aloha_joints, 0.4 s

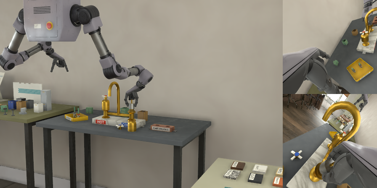R joints 13 15 78 52 -94 -94, 433 -286 145, 0 0 -100, -4 100 0, 38, tips 15 18 124, 23 71 126, 5 71 126, -11 40 66, -27 38 59. L joints -6 36 132 45 -80 -5, 414 304 358, 0 0 -100, -85 53 0, 71, tips 15 12 123, 26 -105 125, 5 -44 74, -11 -40 66, -27 -38 59. Torso joints 713. Base. Camera -1670 -1419 561, 88 45 -14, 45 -89 0
[-0.109, 0.634, 2.305, 0.784, -1.399, -0.089, 0.74, 0.015, 0.012, 0.123, 0.026, -0.105, 0.125, 0.005, -0.044, 0.074, -0.011, -0.040, 0.066, -0.027, -0.038, 0.059, 0.230, 0.270, 1.360, 0.908, -1.649, -1.633, 0.39, 0.015, 0.018, 0.124, 0.023, 0.071, 0.126, 0.005, 0.071, 0.126, -0.011, 0.040, 0.066, -0.027, 0.038, 0.059, 0.713, 0.000, 0.000, 0.000]

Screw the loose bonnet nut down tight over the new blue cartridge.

[-0.109, 0.635, 2.304, 0.785, -1.398, -0.088, 0.74, 0.015, 0.013, 0.123, 0.026, -0.105, 0.125, 0.005, -0.043, 0.074, -0.011, -0.040, 0.066, -0.027, -0.038, 0.059, 0.231, 0.269, 1.359, 0.907, -1.649, -1.633, 0.19, 0.019, 0.064, 0.106, 0.021, 0.048, 0.117, 0.005, 0.049, 0.116, -0.011, 0.040, 0.063, -0.027, 0.038, 0.056, 0.713, 0.000, 0.000, 0.000]
